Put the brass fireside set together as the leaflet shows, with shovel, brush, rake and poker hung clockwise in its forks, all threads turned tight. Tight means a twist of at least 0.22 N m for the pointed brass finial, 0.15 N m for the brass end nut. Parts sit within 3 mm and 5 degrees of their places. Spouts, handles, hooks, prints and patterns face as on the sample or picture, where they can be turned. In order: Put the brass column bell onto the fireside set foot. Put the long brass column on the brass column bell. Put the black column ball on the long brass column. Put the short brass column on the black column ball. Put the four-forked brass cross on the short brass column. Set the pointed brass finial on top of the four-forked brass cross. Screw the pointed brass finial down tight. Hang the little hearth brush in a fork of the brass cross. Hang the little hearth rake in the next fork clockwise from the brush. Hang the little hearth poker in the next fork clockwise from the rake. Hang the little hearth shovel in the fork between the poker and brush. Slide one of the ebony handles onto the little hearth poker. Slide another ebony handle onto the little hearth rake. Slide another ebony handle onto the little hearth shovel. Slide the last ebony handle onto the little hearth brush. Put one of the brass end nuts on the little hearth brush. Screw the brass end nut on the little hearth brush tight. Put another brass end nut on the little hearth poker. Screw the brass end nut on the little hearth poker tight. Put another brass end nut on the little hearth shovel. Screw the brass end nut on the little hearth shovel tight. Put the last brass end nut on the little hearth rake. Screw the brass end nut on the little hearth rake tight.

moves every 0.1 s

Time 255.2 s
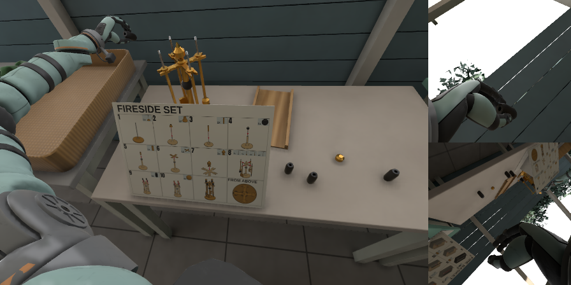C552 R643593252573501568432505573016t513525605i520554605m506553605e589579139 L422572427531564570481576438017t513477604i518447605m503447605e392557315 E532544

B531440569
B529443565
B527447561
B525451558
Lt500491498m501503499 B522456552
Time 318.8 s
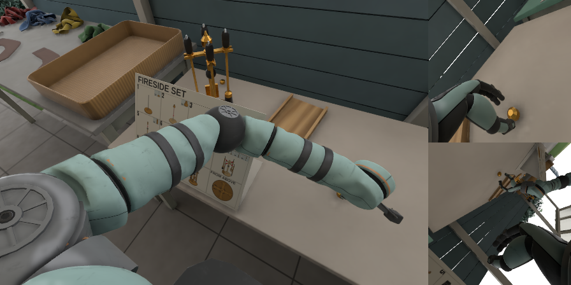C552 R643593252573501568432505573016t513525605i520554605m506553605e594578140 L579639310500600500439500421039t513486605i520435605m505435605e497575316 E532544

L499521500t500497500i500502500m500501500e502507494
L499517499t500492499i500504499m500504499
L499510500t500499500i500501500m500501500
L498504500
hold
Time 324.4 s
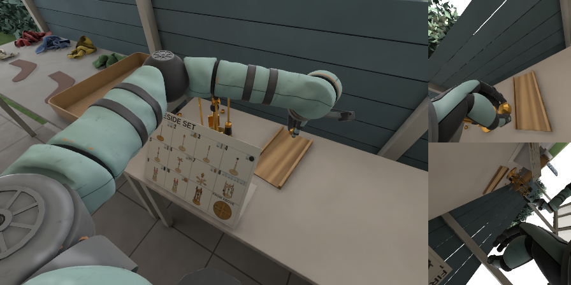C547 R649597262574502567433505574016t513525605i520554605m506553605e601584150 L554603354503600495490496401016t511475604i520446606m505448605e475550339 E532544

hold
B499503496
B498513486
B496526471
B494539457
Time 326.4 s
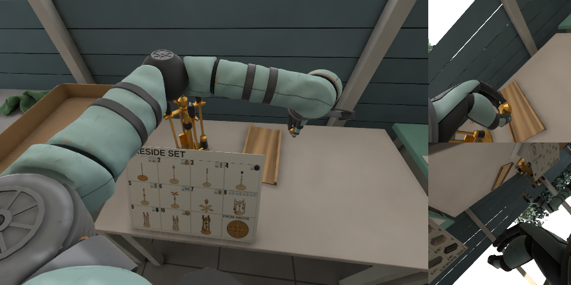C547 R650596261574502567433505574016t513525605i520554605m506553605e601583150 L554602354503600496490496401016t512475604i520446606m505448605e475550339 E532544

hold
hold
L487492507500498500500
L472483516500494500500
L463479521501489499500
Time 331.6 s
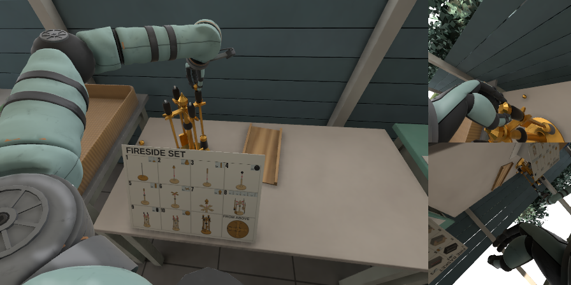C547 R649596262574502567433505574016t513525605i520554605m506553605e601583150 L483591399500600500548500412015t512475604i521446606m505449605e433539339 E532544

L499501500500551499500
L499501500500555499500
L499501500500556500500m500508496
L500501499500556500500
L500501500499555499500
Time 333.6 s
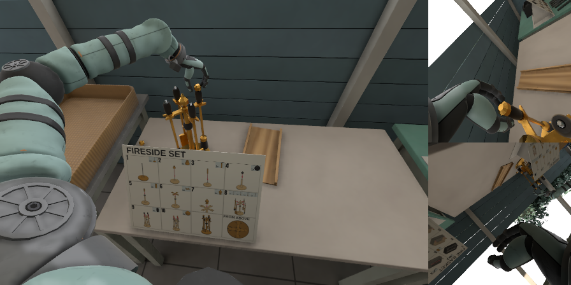C547 R650596262574501567433505574016t513525605i520554605m506553605e601584150 L483592399499600500426499433034t513484604i520437605m505438605e416548333 E532544

L501500499500450499500
L500501499500449499500
L500501500501449500500
L500500500501449500500
L500500500501449500500t500496500i500502500m500502500
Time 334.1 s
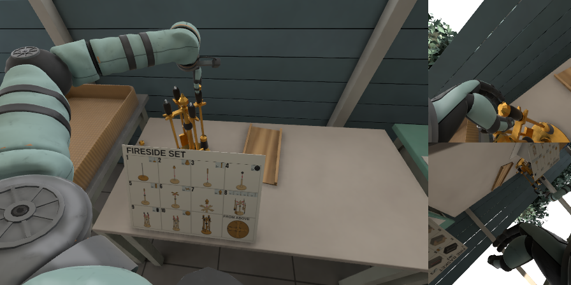C547 R650596262574501567433505574016t513525605i520554605m506553605e601583150 L484592399500600500503500400034t513484605i520437605m506437605e421544335 E532544

L500500500500449501500t500494500i500504500m500505500
L500500500500451501500t500494500
L500500500500460501500t500495500i500504500m500505500
L499500499500471501500t500496500i500504500m500505500
L499500499500484501500t500501499m500505500
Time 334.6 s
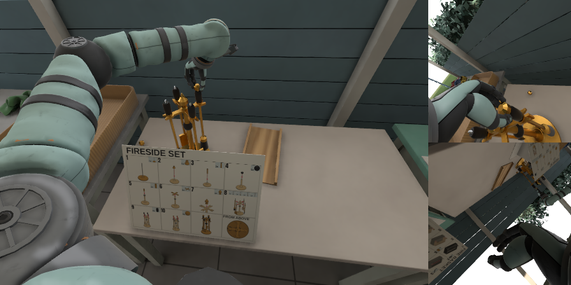C547 R650597262574502567433505574016t513525605i520554605m506553605e601583150 L484592399500600500575500434021t513477605i520443605m506444605e439543341 E532544

Li500504500m500505500
Lt500501500m500499500
Li500504500
Lt500501500i500504500m500498500
Lt501495499i499501500m500504499
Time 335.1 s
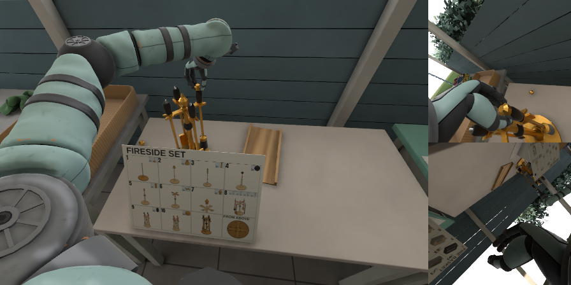C547 R650597262574502567433505574016t513525605i520554605m506553605e601583150 L484592399500600500576501435022t512480605i521447605m506444605e441543341 E532544

Lt501488497i499504499m499507498
hold
L499501499500504500500t501488497i499506498m500506498
L499501499500513499500t501488497
L499501499500525499500t501487497i499507498m500507498
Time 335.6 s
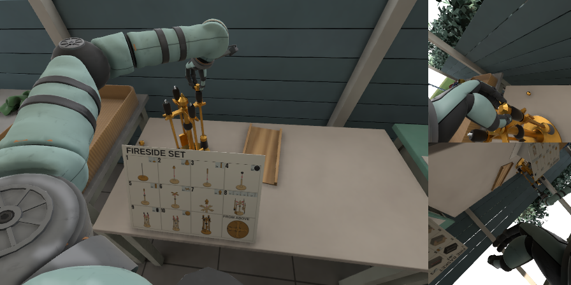C547 R650597262574502567433505574016t513525605i520554605m506553605e601584150 L484592399500600500570500428017t513477604i520447605m505447605e438543340 E532544

L498501499499539500500
L498501499499547500500t501485495i499508497m499508497
L499501499500550499500t501483495i498509497
L499502499500551499500t500481494i498510497m500509496
L499501499500551499500
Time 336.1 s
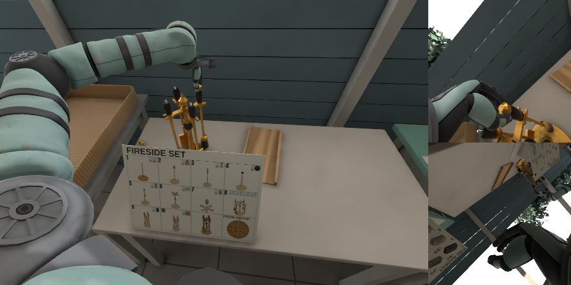C547 R650597262574501567433505574016t513525605i520554605m506553605e601584150 L484592399500600499483499402016t513476604i520446605m505448605e420546334 E532544

L500501499500551499500t500482494
L500501500500551499500i499511496
L499501500500550499500
L499501500500550499500
L500501499500551500500
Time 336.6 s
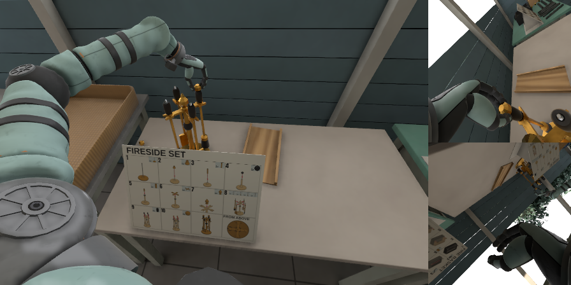C547 R650596262574502567433505574016t513525605i520554605m506553605e601583150 L484592399500600499410500457016t513476604i520447605m506448605e417551333 E532544

L500501499500551500500
L500501499500547499500t500489497i499506498m499505498
L500501499501537499500t500498500i500501500m500501500
L500501498501525500500t500501500i500499500m500499500
L500501498500512501500t500501500i500498500m501498500
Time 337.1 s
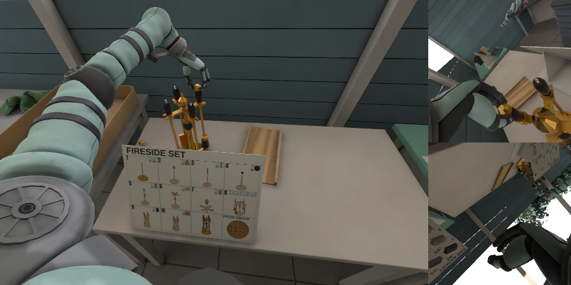C547 R650597262574502567433505574016t513525605i520554605m506553605e601583150 L484592399501600500403501523019t513478605i521446605m505447605e436556340 E532544

L499501499500499501500t500501500i500498500m500498500
L499501499500487501500t500502500i500497500m500497500
L499500499500474501500t500506500i500493500m500491500e467496491
L498500500500460500500
L498501499500452500500t500503500m500494500
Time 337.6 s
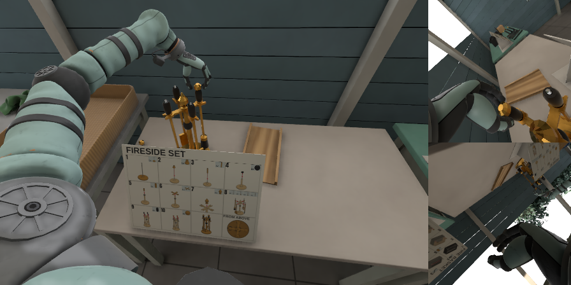C547 R649596261574502567433505574016t513525605i520554605m506553605e601583150 L484592399499600500401499487031t513483605i521439605m506439605e425554337 E532544

L499500499500449500500t500501500i499498500
L500501499500449499500
L500501498501449499500
L500500498501449500500
L500500500500449500500
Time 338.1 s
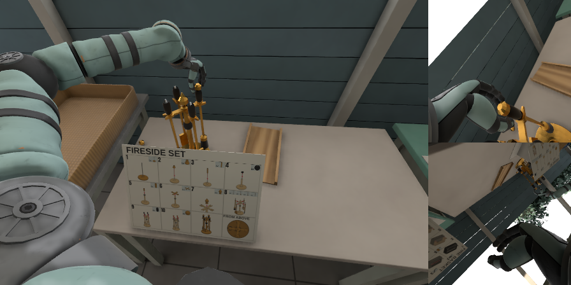C547 R650596261574501567433505574016t513525605i520554605m506553605e601583150 L484592399500600499463499407034t513484605i520438605m506437605e415545332 E532544

L500500501500448499500
L500500500501448500500
L500500500500448501500t500495500i500504500m500504500
L500500500500448501500t500494500m500505500e542493515
L500500500500453501500i500504500m500505500
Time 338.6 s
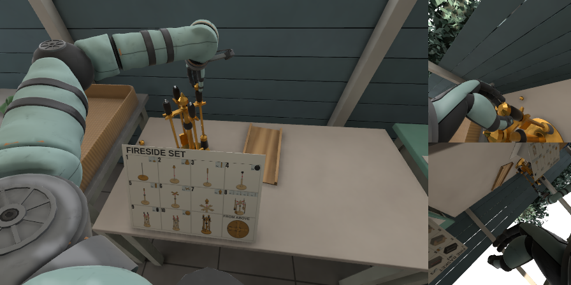C547 R650596261574502567433505574016t513525605i520554605m506553605e601583150 L484592399501600500555499417026t513480605i520441605m506441605e431543339 E532544

L500500499500463501500t500495500i500504500m500505500
L499501499500475501500t500501500i500504500m500505500
L499500499500488501500t500501500i500504500m500505500
Li500504500m500505500
Li500504500m500499500
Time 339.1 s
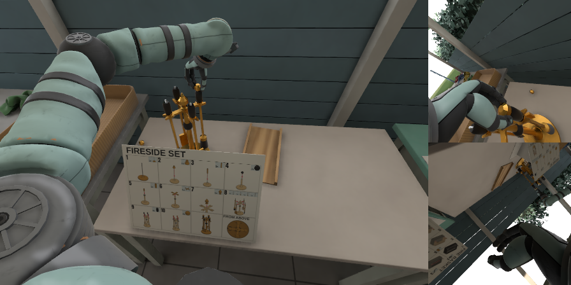C547 R650596261574502567433505574016t513525605i520554605m506553605e601583150 L484592399500600500578500437021t512480605i520446605m506447606e441542341 E532544

Li500504500m500499500
Lt500495499i500501500m500503499
L500501499500503500500t501489498i499503499m499506498
L499501499500513500500t501488497i499504498m499507498
L499501500500526499500t501488497i499506498
L499501499499539499500t500486496i499507497m500508497
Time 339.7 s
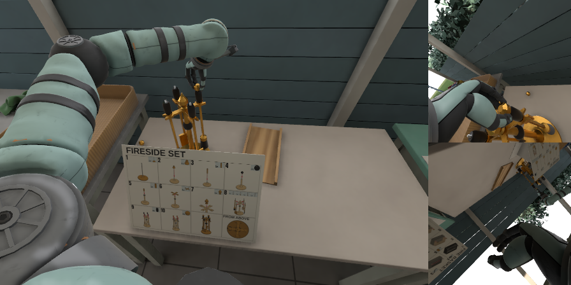C547 R649596262574502567433505574016t513525605i520554605m506553605e601583150 L484592399500600500563500423018t513477604i520447605m505447605e436543340 E532544

L499501499500548500500t500485495i499508497
L499501499500551500500t500483495i499509497m500510496
L499501499500551499500t500481494i499509497
L499500499500552499500
L499501499500552499500
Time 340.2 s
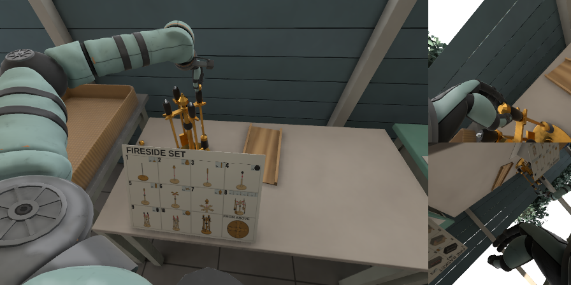C547 R650596262574501567433505574016t513525605i520554605m506553605e601583150 L484592399499600499485499401017t513477604i520447605m505447605e418545333 E532544

L499501499500551499500
L499500499500551499500
L499500500500551499500
L499501500499551499500
L500501499499551499500
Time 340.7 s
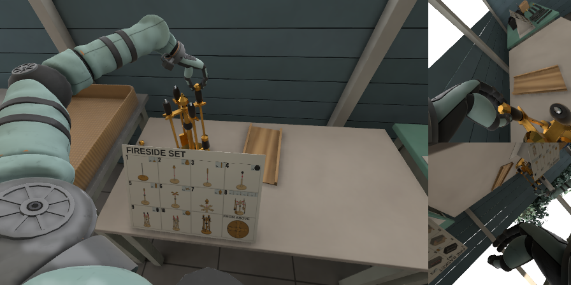C547 R650596262574502567433505574016t513525605i520554605m506553605e601583150 L484592399499600499406499465017t513477604i520448605m505447605e420552334 E532544

L500500499500548499500t500489497i499505499m500506498
L500500499501538499500t500498500i500501500m500501500
L500500499500525500500t500501500i500499500m500499500
L500500499500512501500t500501500i500499500m500499500
L500501498500500501500t500502500i500498500m500498500
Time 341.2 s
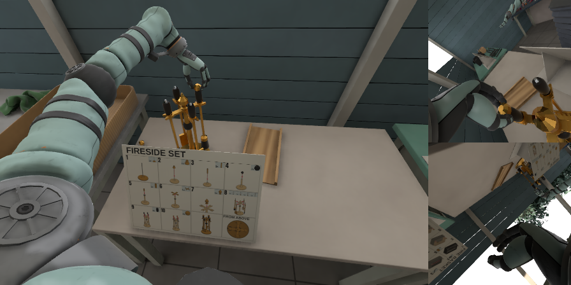C547 R650596261574502567433505574016t513525605i520554605m506553605e601583150 L484592399501600500403501524021t514479605i520446605m505446606e437555340 E532544

L499501499500487501500t499502500i500498500m500498500
L498501500500474500500t499507500i500493500m500491500
L499500499500461500500t499505500m500493500
L499500499500453500500t499503500m500495499
L499501499500450500500i500498500
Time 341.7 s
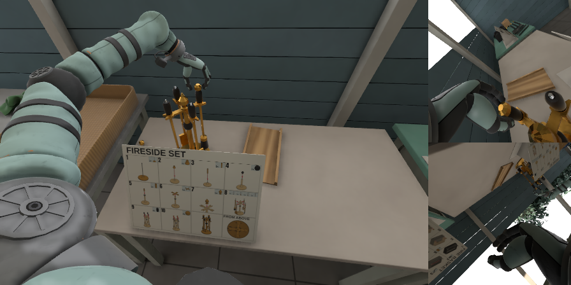C547 R650596261574501567433505574016t513525605i520554605m506553605e601583150 L484592399499600500405499469033t513484605i520439605m505438606e421553335 E532544

L500501499500450500500i500499500e479486489
L501500499501451499500
L500500499501450499500
L500500499500450499500
L500501500500450500500t500495500i500504500m500504500
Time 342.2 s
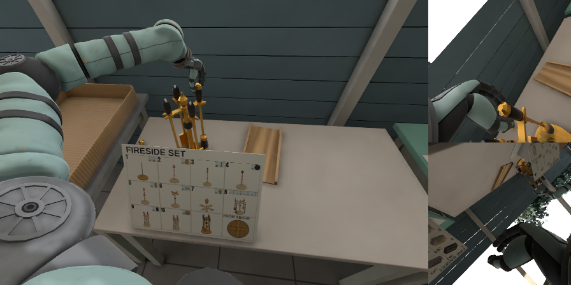C547 R649596261574501567433505574016t513525605i520554605m506553605e601583150 L484591399500600499469499405034t513484605i520438605m505438605e417546333 E532544

L500500501500449500500t500494500i500505500
L500500500500453500500t500494500i500505500m500504500
L500500500500463501500t500495500i500505500m500504500
L499500499500475501500t500495500i500505500m500504500
L499500499500488501500t500501500i500505500m500504500
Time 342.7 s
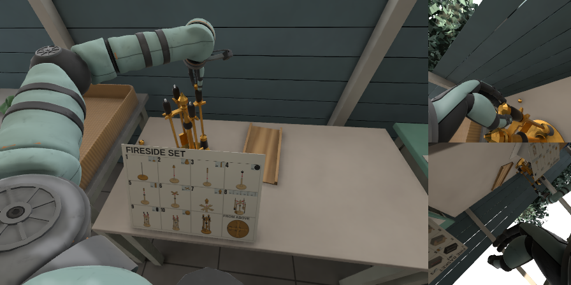C547 R649596261574502567433505574016t513525605i520554605m506553605e601583150 L484591399501600500542499409021t512477605i520445605m505444605e429545338 E532544

Lt500501500i500501500m500504501
Lm500505500
Lm500505500
L500501499500504500500t501493498i499504499m500502498
L499502499500514500500t501487497i499506499m500503498
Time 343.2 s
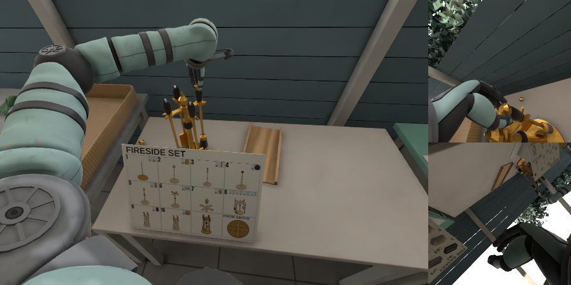C547 R649596261574502567433505574016t513525605i520554605m506553605e601583150 L484591399500600500542500409019t512479605i520446605m505448606e430545338 E532544

L499502499500526500500t501485496i499507498m500504497
L499501499500538500500t501485496i499508498m499506498
L499501499500547500500t501484495i498510497m499508497
L498501499500550500500t501482495i498511497
L499501498500550499500t501481493i498512496m500509496
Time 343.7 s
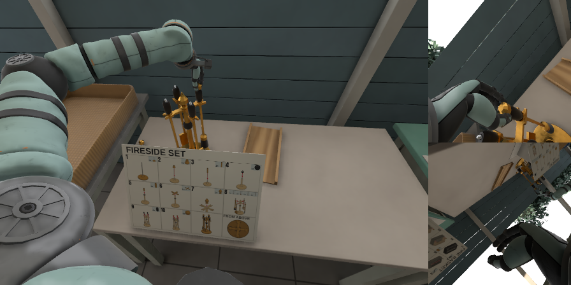C547 R649596261574501567433505574016t513525605i520554605m506553605e601583150 L484591399499600500472499404016t513476604i520446606m505448605e417547333 E532544

L499501499500550499500
L499501500500550499500
L499501499499550500500
L499501499499550500500
L499501499500550499500
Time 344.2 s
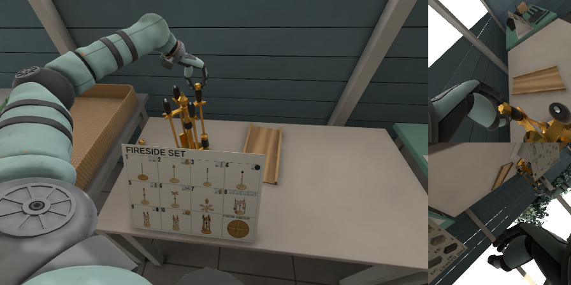C547 R649596261574502567433505574016t513525605i520554605m506553605e601583150 L484591399499600499406499467016t512476604i520447605m505448605e420553335 E532544

L500501499500547499500t501488497i499507498m500505498
L500501499501537500500t500498500i500501500m500501500
L500501499501525501500t500501500i500499500m500499500
L499501499500512501500t500501500i500498500m500498500
L499501499500499501500t500501500i500498500m500498500
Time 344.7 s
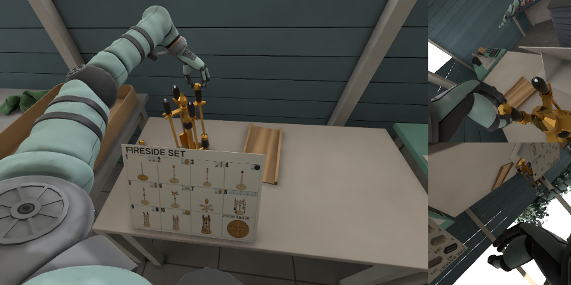C547 R649596261574502567433505574016t513525605i520554605m506553605e601583150 L484591399501600500403501524019t512478605i521445606m505447605e437556340 E532544

L499501499500486501500t500502500i500497500m500497500e481497495
L499500499500474500500t500507500i500492500m500492500
L499500499500462500500
L499501499500454500500t500504500i499496500
L500501499501451500500
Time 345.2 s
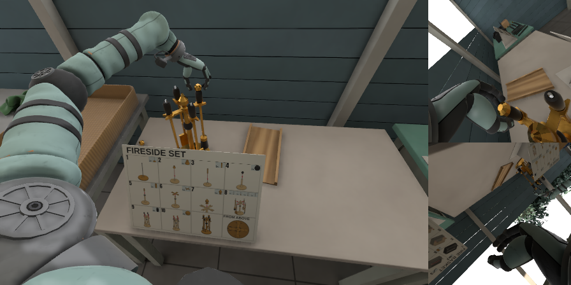C547 R650596262574501567433505574016t513525605i520554605m506553605e601583150 L484592399499600499402499479033t512484605i521438606m505439605e421554335 E532544

L500500499501451500500
L500500499501451499500
L500500499501450499500
L500500499500451499500
L500500500500451499500t501495500i500506500m500504501
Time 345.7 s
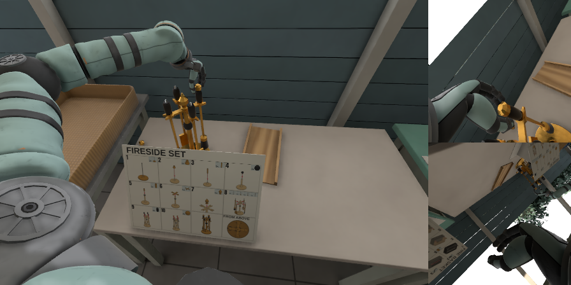C547 R650596262574501567433505574016t513525605i520554605m506553605e601583150 L484592399500600499466499406034t512485604i520438606m505438605e417546333 E532544

L500500501501450500500t501494500
L501500500501453501500i500507500m500505500
L500500500500463501500t500495500i500507500m500506500
L500501500500476501500t500496500i500507500m500506500
L499501499500489500500t500498500m500505500
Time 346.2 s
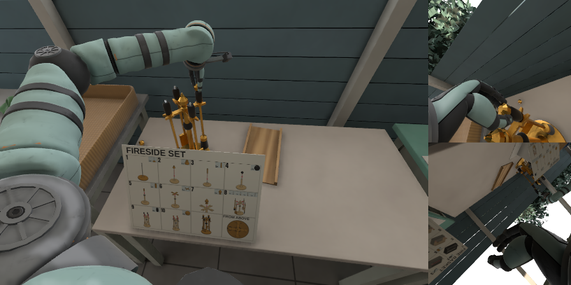C547 R650596262574502567433505574016t513525605i520554605m506553605e601583150 L484592399500600500538500408020t512478605i520447606m505445606e429545338 E532544

L499501498500497500500i500503499m500502499
Lt501489497i499506497m500504497
Lt502481494i498509496m500507496
Lt502478492i498511496m500509496
hold
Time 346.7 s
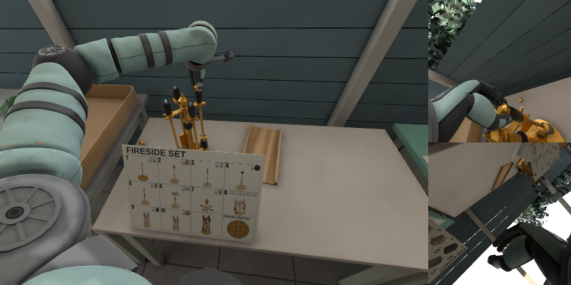C547 R650596262574502567433505574016t513525605i520554605m506553605e601583150 L484592399500600500541500409017t513476604i520448605m506446605e430545338 E532544

Lt502481494
Lm499510496
L499500500500506500500
L499499500500516500500
L499499499500528500500
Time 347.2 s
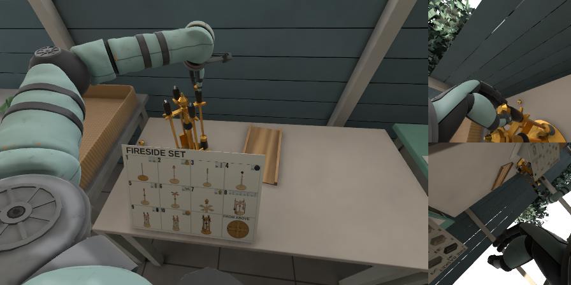C547 R650596262574502567433505574016t513525605i520554605m506553605e601583150 L484592399500600500534500406016t513476604i520449605m505447605e427546337 E532544

L499500499500540499500
L499500499499548499500
L499500499500550500500e479498489
L499500499500550499500
L499500499500549499500
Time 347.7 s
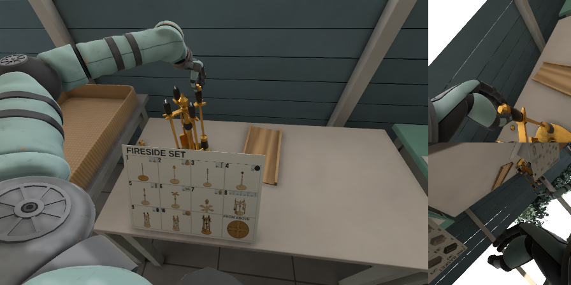C547 R650596262574501567433505574016t513525605i520554605m506553605e601584150 L484592399499600499448499415016t514476604i520449605m505447605e416547332 E532544

L499500499500549499500
L499500499500550499500
L500500500500550499500
L500500499500550500500t499482494i498510497m500508497
L500500499500543500500t499491498i499505499m500504499
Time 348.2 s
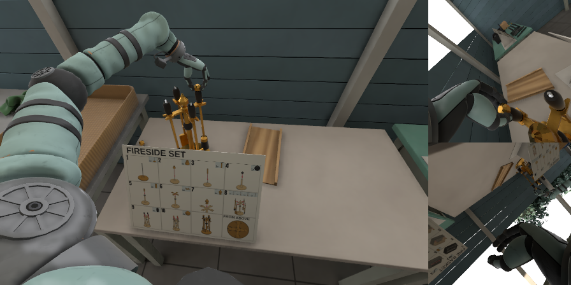C547 R650596262574502567433505574016t513525605i520554605m506553605e601583150 L484592399499600500400499491016t514476604i520449605m505447605e426555337 E532544

L500500499500533499500t500501500i500500499m500501500
L500500498500521500500t500501500i500499500m500499500
L499500498500509501500t500501500i500499500m500498500
L499500499499496501500t499501500i500498500m500497500
L499500500500483500500t500503500i500497500m500497500
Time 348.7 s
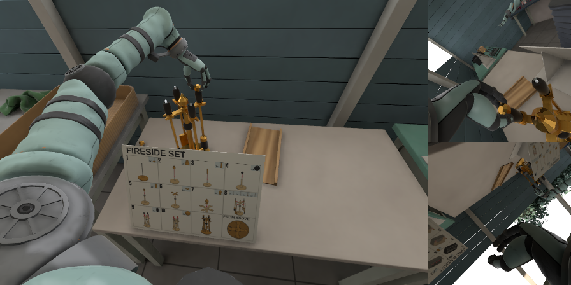C547 R650597262574502567433505574016t513525605i520554605m506553605e601583150 L484592399500600500402500521021t515479605i521447606m505445605e436555340 E532544

L499500500500470500500t499507500i500490500m500493500
L499501499500458500500t499505500i499490500
L499501499500451500500i499494500
L499500499500450499500t499501500
L500500499501450499500t499500500
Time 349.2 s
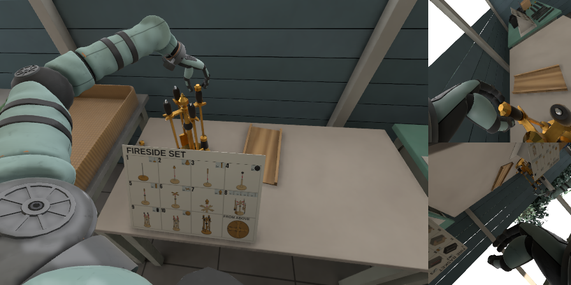C547 R650596262574501567433505574016t513525605i520554605m506553605e601584150 L484592399499600499416499446034t514484605i520437606m505438605e417551333 E532544

L500501499501450500500
L500501499500450500500
L500500500500450499500t500499500i500501500m500501500
L500500501501449499500t500495500i500506500m500505500e520493510
L499500501501449500500t500495500
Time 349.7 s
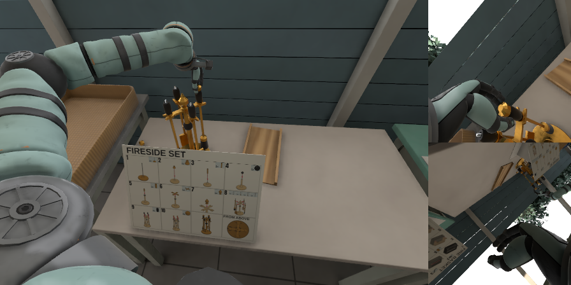C547 R650596262574501567433505574016t513525605i520554605m506553605e601584150 L484592399500600499484499401033t513484605i520438606m505438605e420545334 E532544

L500499500501456501500t500495500i500506500m500505500
L500500499500466501500t500495500i500506500m500505500
L499500499500479501500t500498500i500506500m500505500
Lt500501500i500506500m500505500
L499501500500498500500t500498499i500502499m500501499
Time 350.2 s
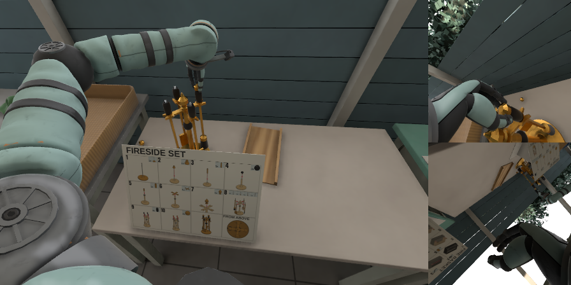C547 R650596261574502567433505574016t513525605i520554605m506553605e601583150 L484592399500600500545500411020t513479605i520447606m505446606e430544338 E532544

Lt501488497i499504498m500503498
Lt502480494i499506497m500505497
Lt502478493i499509497m500508497
Li499510497
Li498510497m500509497
